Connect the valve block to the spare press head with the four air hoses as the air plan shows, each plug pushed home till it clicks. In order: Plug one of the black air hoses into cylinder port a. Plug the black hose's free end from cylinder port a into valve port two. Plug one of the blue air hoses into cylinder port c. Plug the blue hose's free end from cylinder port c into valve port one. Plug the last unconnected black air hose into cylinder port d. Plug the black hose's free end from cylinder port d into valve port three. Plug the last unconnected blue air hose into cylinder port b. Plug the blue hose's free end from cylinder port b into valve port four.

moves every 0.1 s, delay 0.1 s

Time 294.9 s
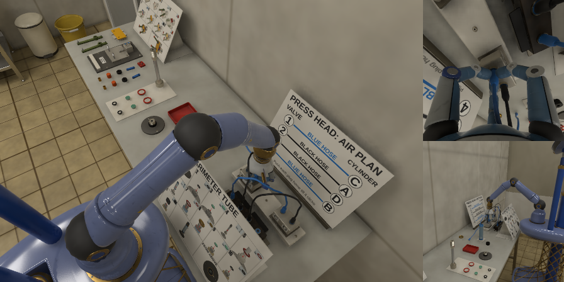C554 R543721372500600501410500544010t500488631i513506631m490507631e496606333

hold
R499508497
R499504497
R498502497
R498501497
R499500497
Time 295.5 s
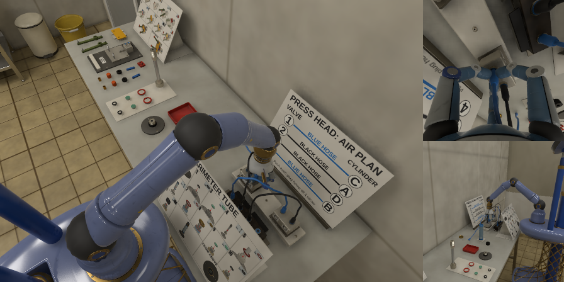C554 R543721372500600500410500544009t500488631i513505631m490507631e496606333

R499499497
hold
R499499497
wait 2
R499502497
R499504497t500511492i484492487m516490487
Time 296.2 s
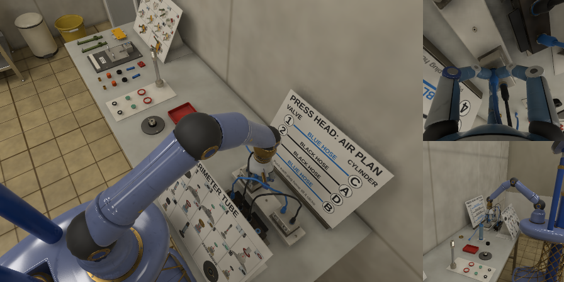C554 R543721372500600500410500544009t500488631i512505632m490506631e496605333

Rt500504498i494497497m506496497
R499501497t500499500i500500501m500500501
R502492497t500498500i501501500m499501500
R506483497t500498500i502501500m499501500
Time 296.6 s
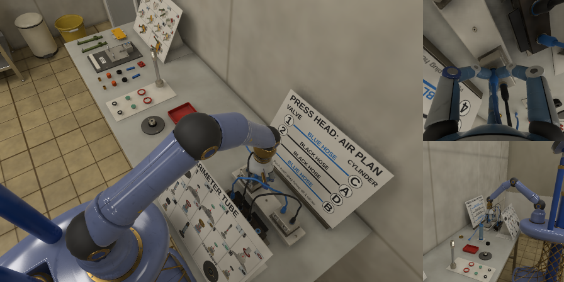C554 R543721372500600500410500544010t500487632i512505632m489506632e496605333

R514477498t500497499i502501499m499501498
R521478498t500494500i504503499m496502498
R528481498t500489501i509506500m490505500
R532482499t500485502i513509501m486508501
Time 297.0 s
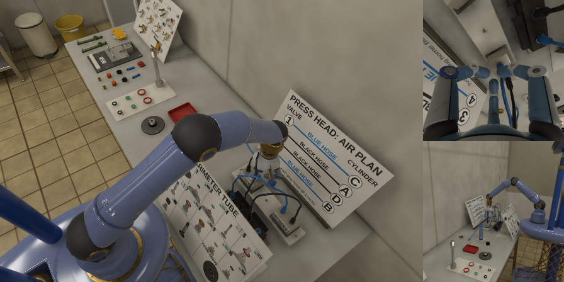C554 R548713371500600500410500544017t500483631i515507632m486508631e496604331

R530478501t500484506i516510508m484509508
R524473502t500487507
R516464505
R509458508
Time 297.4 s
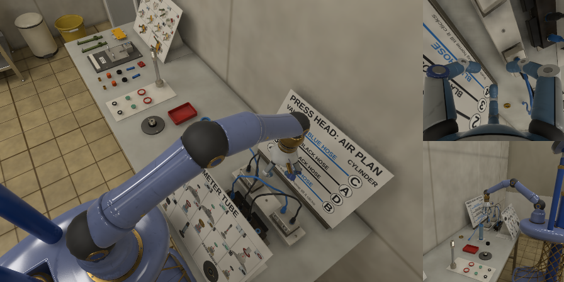C554 R561703372499600500410499544053t500466637i531517638m470518638e499608330

R503455511t500497502
R498456513t500499500m499500500
R493458516
R489461518t500501499
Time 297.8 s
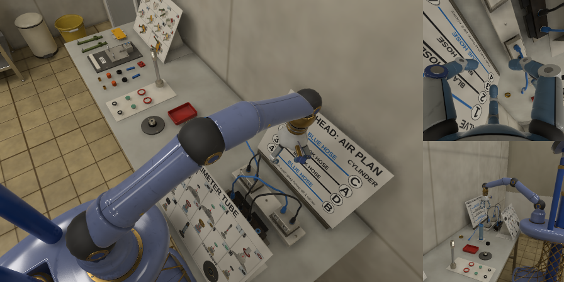C554 R563685376500600500410500544060t500461640i533518640m468519639e497606331

R486463520
R485467519
R490480513
R496493505
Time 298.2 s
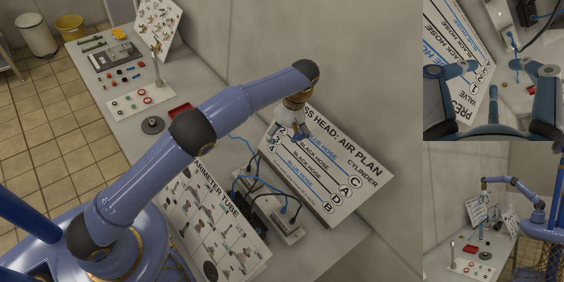C554 R557669384500600500410500544060t500462639i533518640m467519639e493603334

hold
hold
B500501500
B500507500
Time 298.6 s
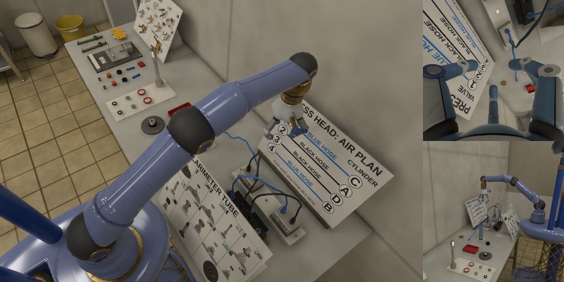C554 R556667386500600500410500544060t500462639i533518640m467519639e493603335

B501518500
B501530500
B501539501
B502543501
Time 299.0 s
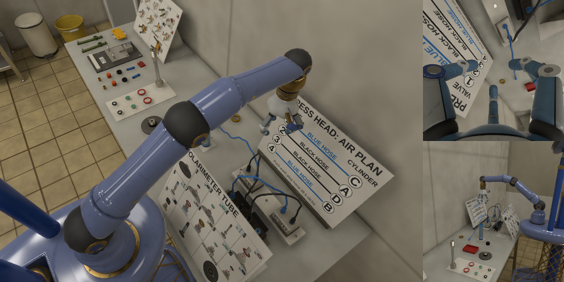C554 R552667391499600500410499544060t500462639i533518640m467519639e489603341

B502543500
B502538500
B501528500
B500516500
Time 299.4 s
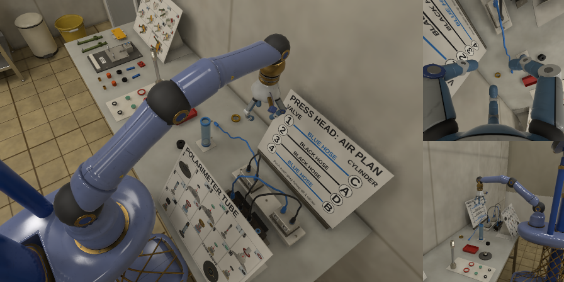C554 R541667407500600500410500543060t500462639i533518640m467519639e479603355

hold
hold
hold
hold
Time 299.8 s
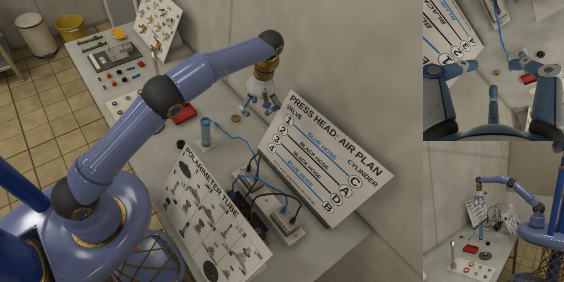C554 R539667409500600500410500544060t500462639i533518640m467519639e476603358

hold
hold
R494504511500515500500t500502498i497499496m503499496
R488509523500530500500t500509493i492496493m508496493
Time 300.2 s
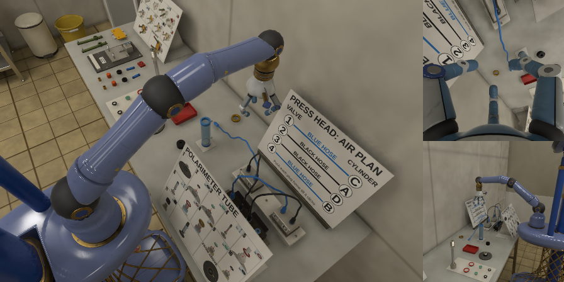C554 R539667409500600500410500543060t500462639i533518640m467519639e476603358

R485511529500536500500t500512494i490495494m510494494
R486511528500536500500i490495496m510494496
R486511527500536500500i492496499m506497499
R486512527500536500500i495497499m504497499
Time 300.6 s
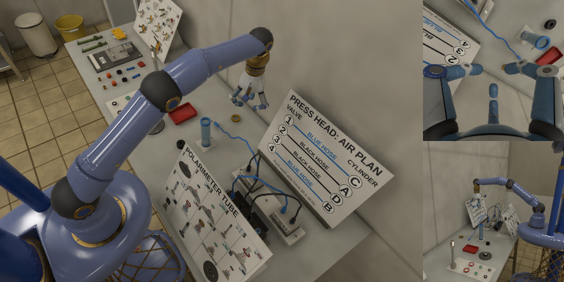C554 R534671420500600500441500580039t500473633i524514633m476514633e474606365

R486513526501536500500t500502500m502499500
R487516523502536499500t500503500
R487521520501536500500t500499500i497498499m503498499
R489524518499536501500t500502500i499500500m501500500
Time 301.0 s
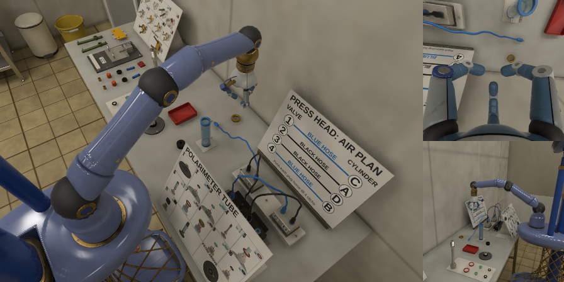C554 R528677431501600501490499599030t500476633i519511633m480511632e470609372

R489526517498536501500i500500501
R489526517499536500500i501501501
R489525517499536498500i501500500
R488527517498535497500
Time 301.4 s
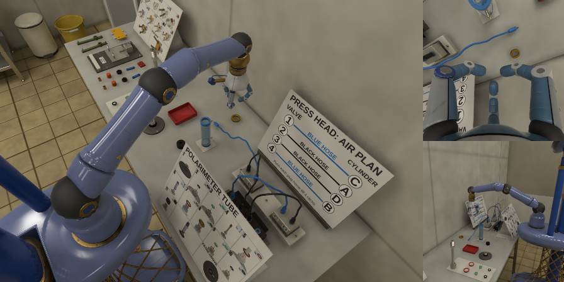C554 R523688438500600499542501591028t500477633i518511633m482511632e468615379

R486532521496526496500
R484538522495517495500
R485546517494508495500
R486552509494502495500
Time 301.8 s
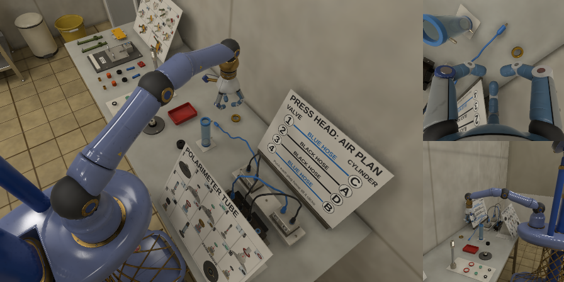C554 R517702446504600493574502567028t500478633i519511633m481511632e464626388

R488553503494500495500
R490550499495500495500
R495538498
R498525499
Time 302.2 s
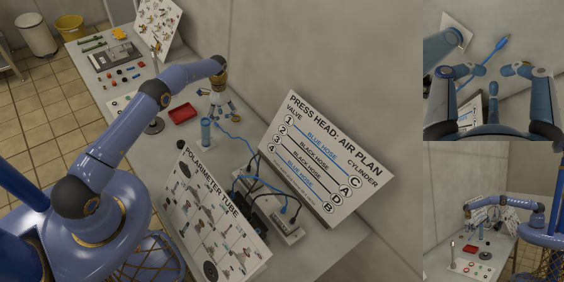C554 R512724448511598484576502565028t500478633i519511633m481511632e460638394

R500512500
R500504501500500500500
hold
hold
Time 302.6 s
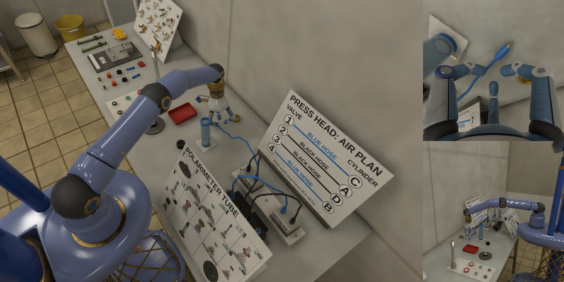C554 R511731448512598483575502566028t500478633i519511633m481511632e460643395

R500506497500508500500
R501513495500515500500
R502514495500513500500
R501511496500507500500
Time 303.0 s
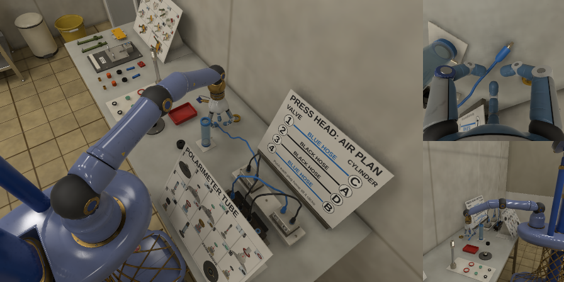C554 R512733447510598482582502557028t500478633i519511633m481511632e461646395

R500509497
R500509498500501500500
hold
Rt500503499i498499500m502498500
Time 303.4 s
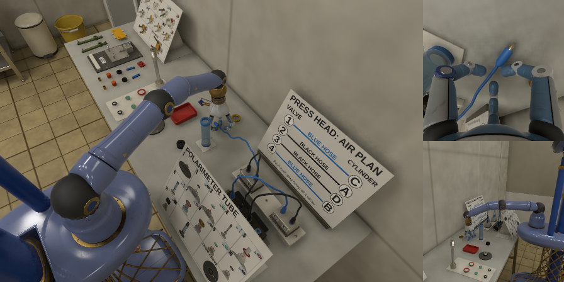C554 R512738445509598481586502551028t500478633i519511633m481511632e462649395

R500500500t500505499i496498500m504497500
Rt500505500i496498500
Rt500504500i496498500m504498500
R500499500t500503500i496498500m504498500
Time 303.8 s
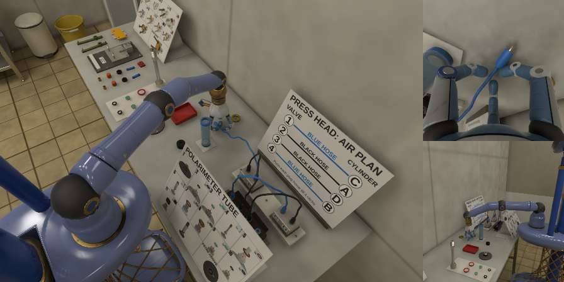C554 R512738445509598481586502551021t500482632i516509633m484509632e462650395

Rt500504500i496498500m504498500
Rt500504500i496497500m504498500
Rt500504500i496497500m504497500
Rt500504500i496498500m503498500
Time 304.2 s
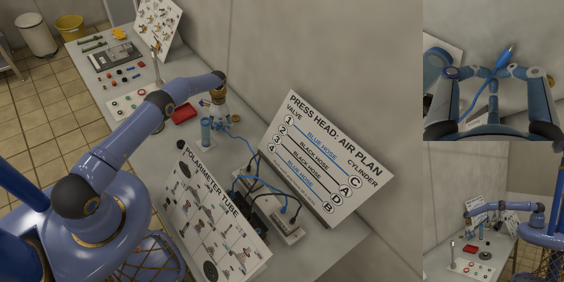C554 R512738445509598481586502551012t500486633i512507633m488507633e462649395

Rt500506496i492495494m508495494
Rt500512491i485491487m515491487
Rt500513490i483490485m517490485
Rt500511493i486491488m514492490
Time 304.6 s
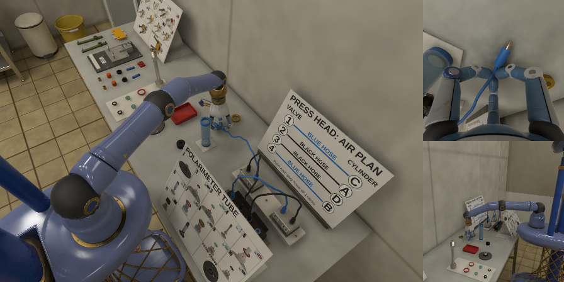C554 R512738445509598481586502551006t500488632i510506632m491505631e462649395

R500498500t500509494i487492490m512493491
R500495500t500509495i488493491m511493492
R500491500t500508495m511493493
R500488499i489494492m510494493
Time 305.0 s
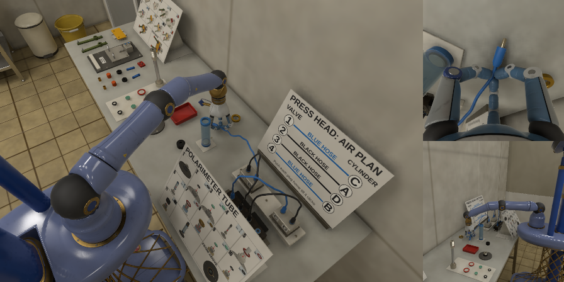C554 R512737446509598481586502551005t500489632i509505632m492505631e462649395

R500483499m510494493
R500480500t500507496i490494493m509494494
R500486500m508495494
Ri491495493
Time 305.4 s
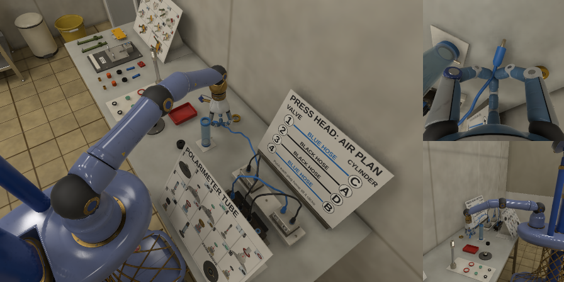C554 R512731445509598481586502551005t500489632i509505633m492505631e461643395

Rt500506496m508495495
hold
Ri492495494m507495495
hold
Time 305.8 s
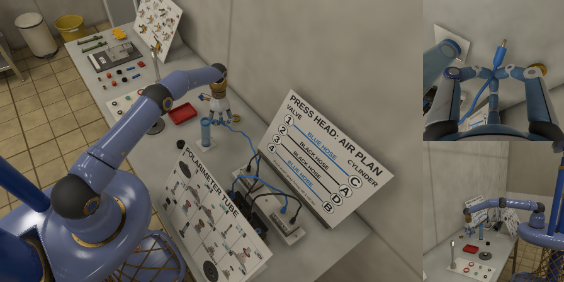C554 R512729445509598481586502551005t500488632i509506633m492506632e461643395

R500498500
R503480500
R507457499
R510443499
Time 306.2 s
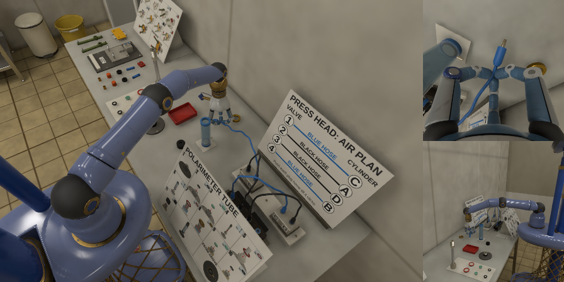C554 R512727446509598481586502551005t500488632i509506633m492506632e461641394

R511442498t500506497
R512445492500502500500m506495496
R512449482501506500500
R512455474503516499500
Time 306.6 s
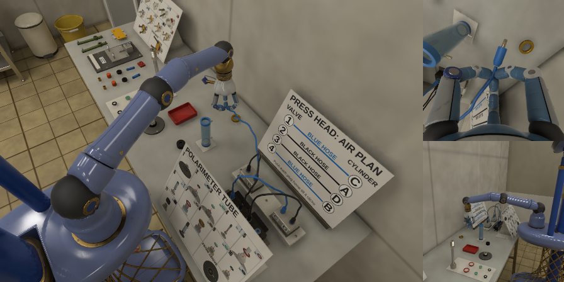C554 R517703444509598482586501551005t500488632i509506633m492506632e463632391

R512459471506528498500
R512461470507535499500t500505497i493495495
R512461469506536501500m506496496
R513462469505536502500i493496495
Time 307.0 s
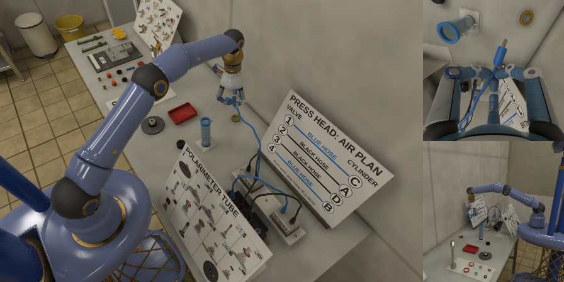C554 R522685433505599488599497517005t500488632i509506633m492506632e463614383

R513462469505536502500
R513464468505536502500
R513465467505536503500e503484482
R514470464504535504500
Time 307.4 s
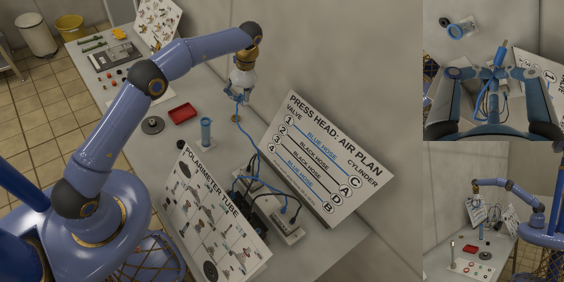C554 R528669420498600495593500464005t500488632i509506633m492506632e465605374

R516476461503535505500
R518479457502536506500
R517481457502535506500
R517481457502536506500
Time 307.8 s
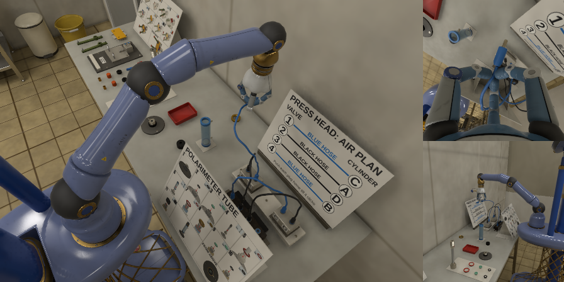C554 R535657404491600504562509422005t500488633i509506633m492506632e468600365

R517480457502536506500
R517481457502536506500
R516481456502535506500
R515487455502536507500
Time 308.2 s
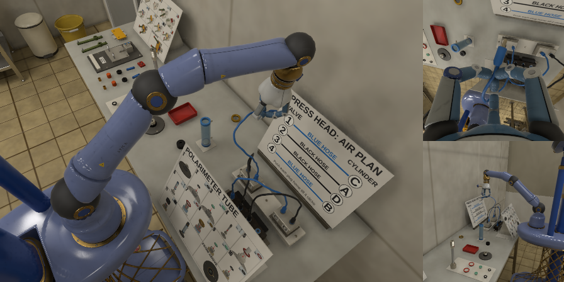C554 R542649386487598514512515402005t500488633i509506633m492506632e473598356

R515495454502536507500
R515503454501536509500
R514508453500535510500
R514511453500535511500m505495496
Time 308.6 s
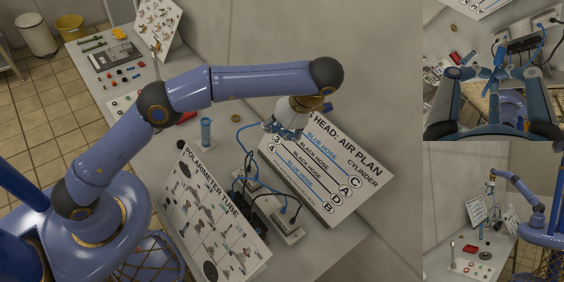C554 R549646367486596524459516410006t500488633i509506633m492506632e478598346

R513511453501535511500
R513510451502531508500
R513512450503525506500
R508520452503515505500
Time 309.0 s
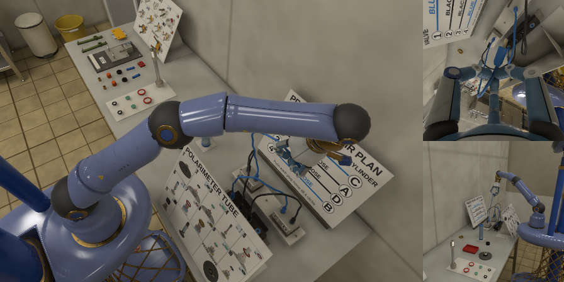C554 R555651347486594532419508441006t500488633i509506633m492506632e484602336

R503531455504506505500
R497539461505501505500
R494543465505499507500
R490546474506497509500
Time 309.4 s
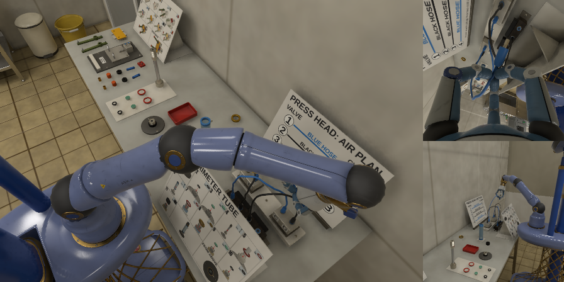C554 R557663328483590540412504454006t500488633i509506633m492506632e489608325

R488547483506497510500
R483547495507496512500
R480548505508495514500
R478548515508496513500e511528505
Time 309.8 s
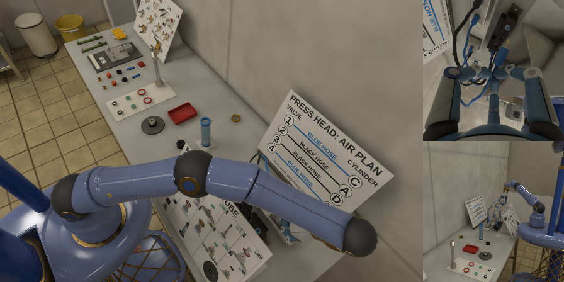C554 R551682321468582547414495450006t500488633i509506633m492506632e496620318

R476548519507498509500e508518512
R479545518506499506500
R485540512504500504500
R492532506502500502500
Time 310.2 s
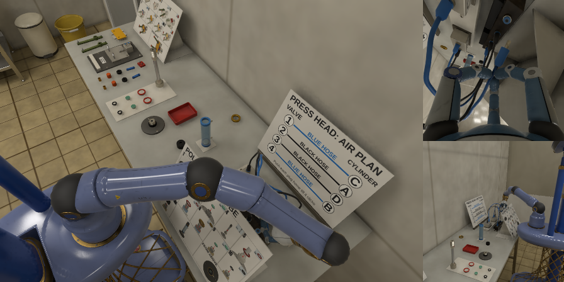C554 R541703328454571554417488445005t500488633i509506633m492506632e499629321

R497523503501500500500
R500513501
R500505500
hold
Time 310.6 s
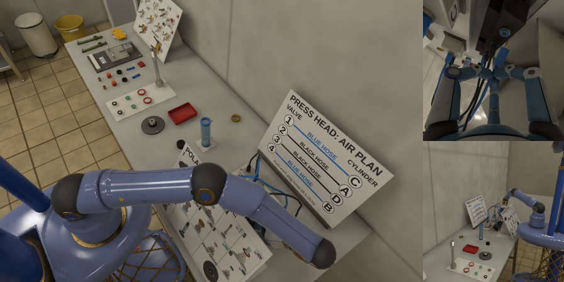C554 R539713330453569555417488445005t500488633i509506633m492506632e501634321

hold
hold
hold
hold
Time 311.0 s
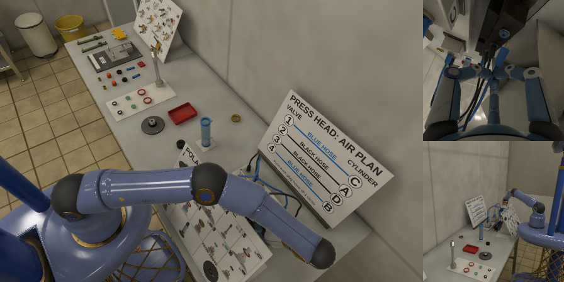C554 R539713329453569555417488445005t500488633i509506633m492506632e501634321

hold
hold
R500502503502497494500
R500505505504495490500
R500503505503496492500
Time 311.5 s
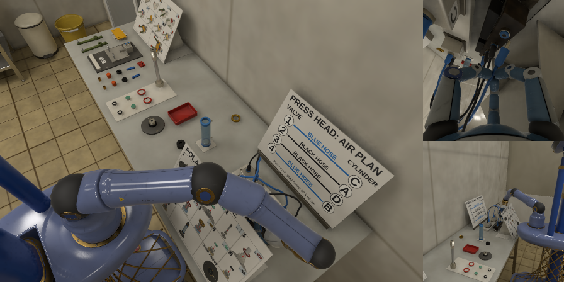C554 R539714330455570555418491444005t500488633i509506633m492506632e500633322

R500501502
hold
hold
hold
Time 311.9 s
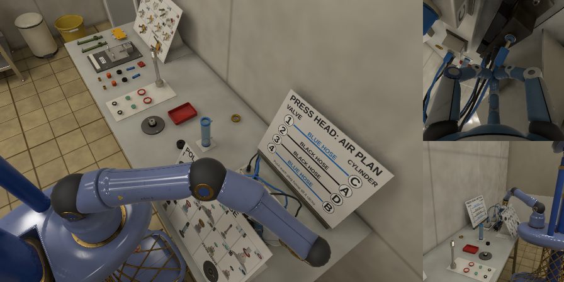C554 R539715331457571556420498441005t500488633i509506633m492506632e500631323

hold
R499501501
R497503501
R497504502
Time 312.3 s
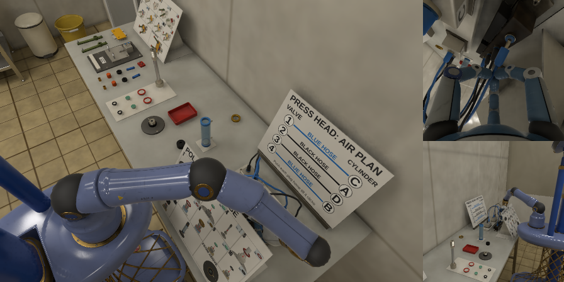C554 R539715331457571556420498441005t500488633i509506633m492506632e500631323

R497504502
R497504502
R497503502
R497502502
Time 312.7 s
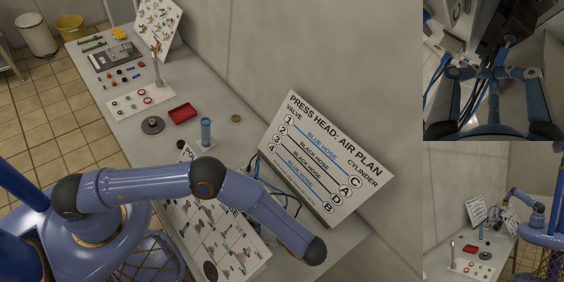C554 R537717332457571556420498441005t500488633i509506633m492506632e500631324

R497502501
R498502501
R498502501
hold
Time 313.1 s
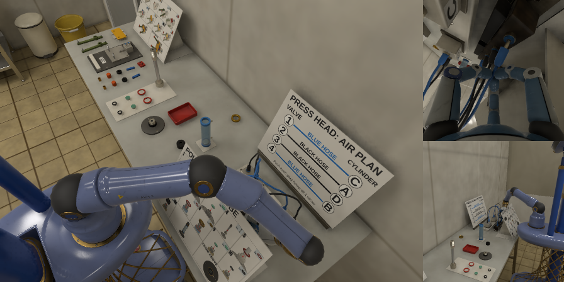C554 R536718332457571556419498441005t500488633i509506633m492506632e500631324

hold
R502500498
R504500496
R505499495
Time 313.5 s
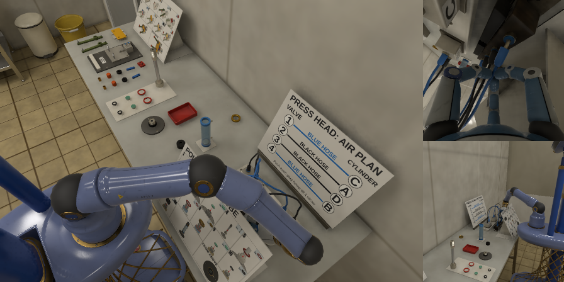C554 R536718332457571556420498441005t500488633i509506633m492506632e500631324

R505499494
R505500493
R504501493
R503502496
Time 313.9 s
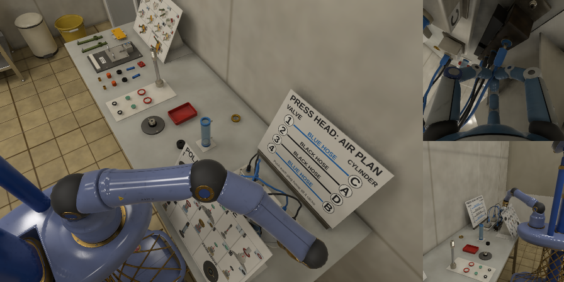C554 R538718330457571556420498441005t500488632i509506633m492506632e500633322

R501503498
R500505499
R500506500
Rm506495496
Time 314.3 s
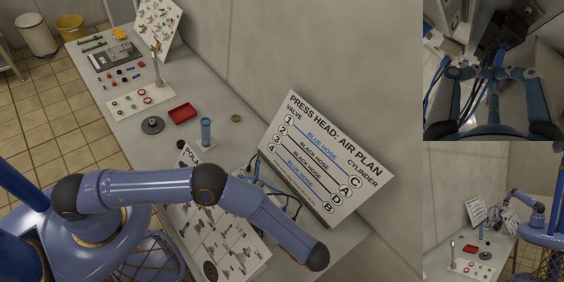C554 R539719329458572556420498441005t500488632i509506633m492506632e501634321

hold
Rt500506497i493495495
hold
Rt500505497
Rt500501498i498498497m501497498
Rt500493500i506503499m493502500
Rt500488501i512506500m487506501
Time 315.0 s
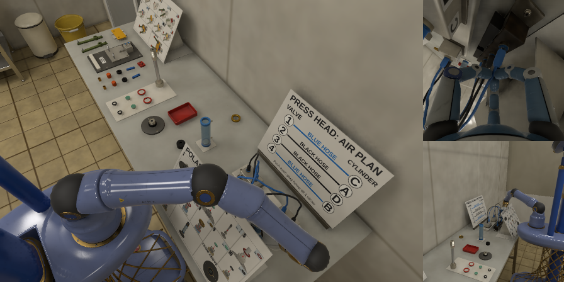C554 R539719329458572556420498441005t500488632i509506632m493506632e501635321

Rt500488501i513507501m486506501
Rm490505501
Rt500497500i504502501m496502501
hold
